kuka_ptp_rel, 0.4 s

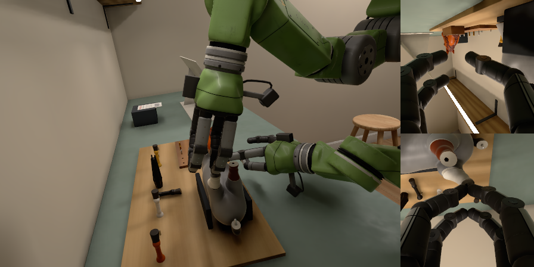R joints -15 20 51 51 126 133 66, 643 -65 166, 30 -1 -95, 19 98 5, 0, tips 18 -6 147, 18 8 147, -18 7 148, -18 -6 148. L joints -30 7 -5 97 73 -50 -143, 495 -215 79, 38 -90 -22, 93 37 7, 21, tips 18 4 145, 18 -33 147, -18 -33 146, -18 108 124. Torso joints 690. Base. Camera 733 260 359, -24 -89 -38, -94 31 -12

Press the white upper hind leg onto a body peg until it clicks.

R: PTP_REL {A1 -0.32, A2 0.00, A3 -1.47, A4 0.63, A5 0.07, A6 -1.14, A7 2.92}
R: SET_thumb({thumb_x -0.1, thumb_y 16.8, thumb_z -9.6})
R: SET_index({index_x 0.0, index_y -23.6, index_z -14.5})
R: SET_middle({middle_x 0.0, middle_y -24.3, middle_z -15.3})
R: SET_ring({ring_x 0.0, ring_y 26.4, ring_z -16.2})
L: GRIP(21.7)
